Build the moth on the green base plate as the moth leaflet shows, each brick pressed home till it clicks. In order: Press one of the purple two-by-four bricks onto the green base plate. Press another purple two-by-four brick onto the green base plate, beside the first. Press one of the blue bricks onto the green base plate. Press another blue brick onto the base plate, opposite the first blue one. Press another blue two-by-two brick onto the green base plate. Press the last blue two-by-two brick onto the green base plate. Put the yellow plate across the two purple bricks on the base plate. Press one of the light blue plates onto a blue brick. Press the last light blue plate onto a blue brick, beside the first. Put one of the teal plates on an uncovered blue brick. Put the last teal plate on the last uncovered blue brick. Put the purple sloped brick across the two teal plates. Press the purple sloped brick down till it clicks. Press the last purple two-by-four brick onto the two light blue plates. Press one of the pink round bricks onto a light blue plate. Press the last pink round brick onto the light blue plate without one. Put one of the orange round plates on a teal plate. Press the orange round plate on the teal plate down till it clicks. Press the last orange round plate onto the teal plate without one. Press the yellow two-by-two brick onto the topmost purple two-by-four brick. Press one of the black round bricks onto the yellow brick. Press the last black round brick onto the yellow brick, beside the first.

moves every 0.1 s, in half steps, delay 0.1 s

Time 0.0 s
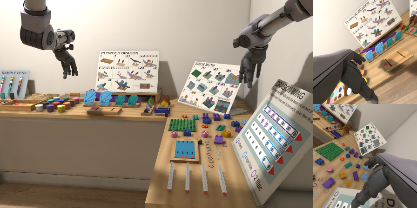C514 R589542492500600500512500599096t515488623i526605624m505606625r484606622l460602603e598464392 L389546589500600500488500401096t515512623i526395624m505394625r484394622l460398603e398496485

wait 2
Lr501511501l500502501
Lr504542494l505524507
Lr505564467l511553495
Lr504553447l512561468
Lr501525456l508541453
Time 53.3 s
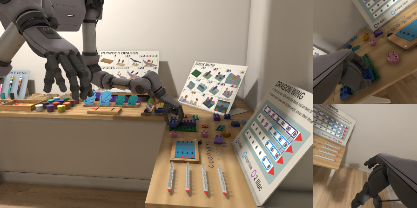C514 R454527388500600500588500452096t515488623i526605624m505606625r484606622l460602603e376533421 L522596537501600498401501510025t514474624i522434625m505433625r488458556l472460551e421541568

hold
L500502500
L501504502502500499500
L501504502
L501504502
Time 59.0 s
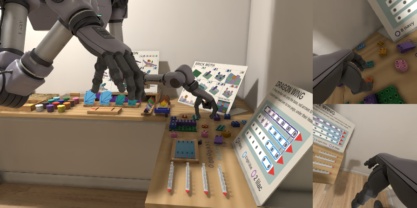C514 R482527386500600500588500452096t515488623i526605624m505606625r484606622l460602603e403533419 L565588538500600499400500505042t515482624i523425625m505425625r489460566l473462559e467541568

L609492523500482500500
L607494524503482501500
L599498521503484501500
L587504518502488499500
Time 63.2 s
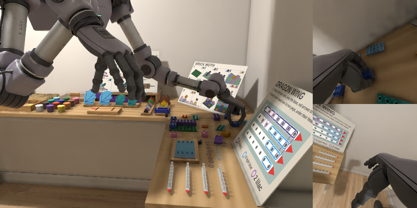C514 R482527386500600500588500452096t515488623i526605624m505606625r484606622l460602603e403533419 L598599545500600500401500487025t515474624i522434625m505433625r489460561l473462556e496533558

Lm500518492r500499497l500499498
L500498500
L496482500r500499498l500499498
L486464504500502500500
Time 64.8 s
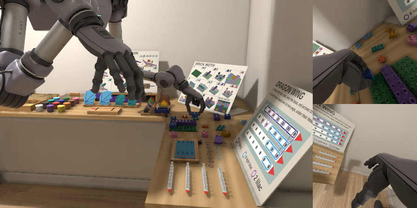C514 R482527386500600500588500452096t515488623i526605624m505606625r484606622l460602603e403533419 L548592562501600500400501509025t515474624i522434625m505434625r488457556l472460551e448531598

L486522504
hold
hold
hold
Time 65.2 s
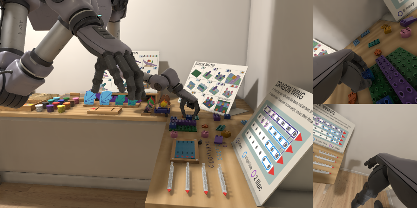C514 R482527386500600500588500452096t515488623i526605624m505606625r484606622l460602603e403533419 L545595562501600500401501510025t515474624i522434625m505434625r488457556l472460551e447531598

L503502503499502503500
L506506504
L505506502498500501500
L502504499
L499504498
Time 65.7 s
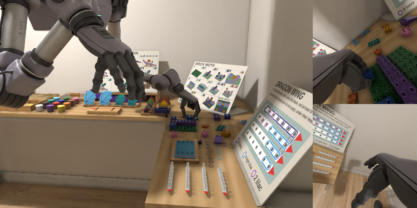C514 R482527386500600500588500452096t515488623i526605624m505606625r484606622l460602603e403533419 L546596563500600499401500511025t515474624i522434625m505434625r488457556l472460551e448530598

L500504500
hold
hold
L498508501
L498512501
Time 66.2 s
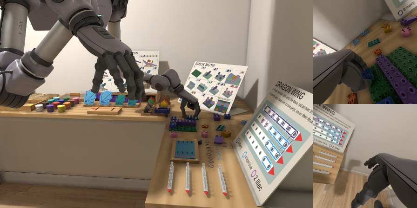C514 R482527386500600500588500452096t515488623i526605624m505606625r484606622l460602603e403533419 L546597563500600499401500511025t515474624i522434625m505434625r488457556l472460551e448531598

L497514499
L496516500
L496516500
L496520500t506462483
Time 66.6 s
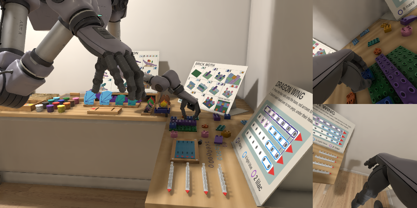C514 R482527386500600500588500452096t515488623i526605624m505606625r484606622l460602603e403533419 L546598563501600499401501511025t515474624i522434625m505434624r488457556l472460551e448531597

hold
Lt505462483
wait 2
L496510502t502479494i499510497m500509497
L498502501t501500500i500500501m500501500
L500502500t500501500i500499500m500499500
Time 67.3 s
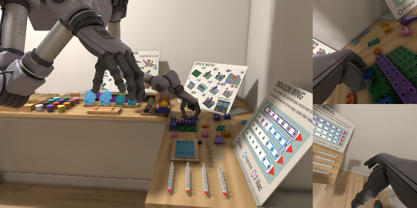C514 R482528386500600500588500452096t515488623i526605624m505606625r484606622l460602603e403533419 L546598563500600499401501511027t515475624i522434625m505434624r488457556l472460551e448531597

hold
Lt500500499i500499500m500499500
Li500499500m500499500
Lt500504500i500495500m500495500r500500501
Lt500507500i501492499m500491500r500502505l500501504
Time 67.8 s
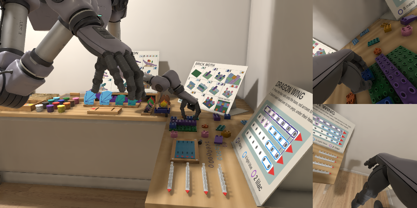C514 R482527386500600500588500452096t515488623i526605624m505606625r484606622l460602603e403533419 L546598563500600499401500511031t515477623i522432625m505432624r488457556l472460551e448531597

Lt500505501i501494500m500493501r500501505
Lt500502501m500497501r500501505l500501504
L500496500t500499501r500501506l500501504
L500480500m500501500l500501504
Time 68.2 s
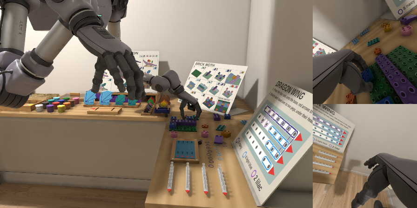C514 R482527386500600500588500452096t515488623i526605624m505606625r484606622l460602603e403533419 L546598563500600499401500511043t515483624i523425625m505424625r488459560l472461554e448531597

L508464503r500501504l500501504
L534456511
L563458518l500501501
L588470524501502502500
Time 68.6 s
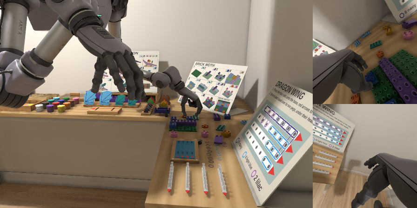C514 R482527386500600500588500452096t515488623i526605624m505606625r484606622l460602603e403533419 L550591564500600499401500511042t515482624i523425625m505425625r489460566l473462559e455528603

L598482528
L603490528
L603492528502500499500
L605494529502502499500
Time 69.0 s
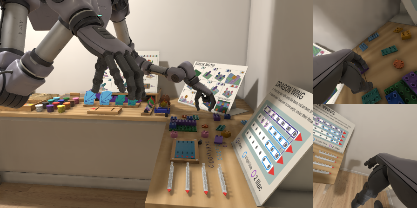C514 R482527386500600500588500452096t515488623i526605624m505606625r484606622l460602603e403533419 L570587569499600499401499512042t515481624i523425625m505425625r489460566l473463559e473527602

L604496530
L596500527
L583506524502500499500
L558518516
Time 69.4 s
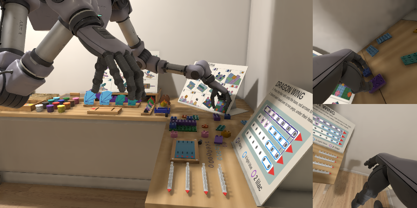C514 R482527386500600500588500452096t515488623i526605624m505606625r484606622l460602603e404533419 L590587575499600499401499513042t515481624i523425625m505425625r489460566l473463559e489526594

L530528508
L507524501
hold
hold
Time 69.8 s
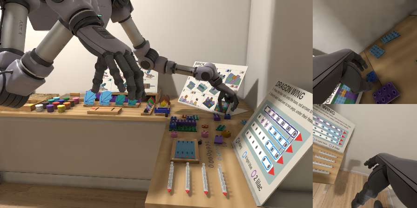C514 R482527386500600500588500452096t515488623i526605624m505606625r484606622l460602603e403533419 L596591577499600500401499513042t515481624i523425625m505425625r489460566l473463559e493526590

L500500500
L500504500
L502518499
L504532500499500498500
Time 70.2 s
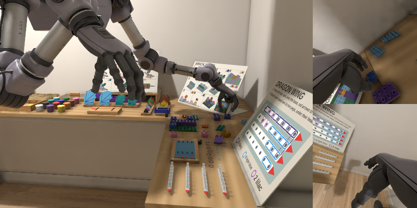C514 R482527386500600500588500452096t515488623i526605624m505606625r484606622l460602603e403533419 L596591577499600500401499513042t515481624i523425625m505425625r489460566l473463559e494527589

L504538498
L502536499
L500524500
hold
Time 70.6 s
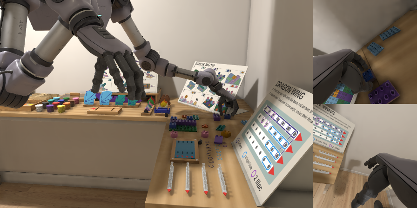C514 R482527386500600500588500452096t515488623i526605624m505606625r484606622l460602603e403533419 L597599577500600500401500513042t515481624i523425625m505425625r489460566l473463559e495528585

hold
hold
Lt500498500i500502500m500502500
Lt500495500i500505500m500505500
Lt500495500
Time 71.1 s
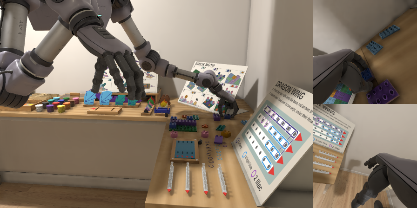C514 R482527386500600500588500452096t515488623i526605624m505606625r484606622l460602603e403533419 L597599577500600500401500513038t515480625i523427625m505427625r489460566l473463559e495528585

Lt500495500i500505500m500505500
Lt500495500i500505500m500505500
Lt500496500i500505500m500505500
Lt500499500i500501500m500501500
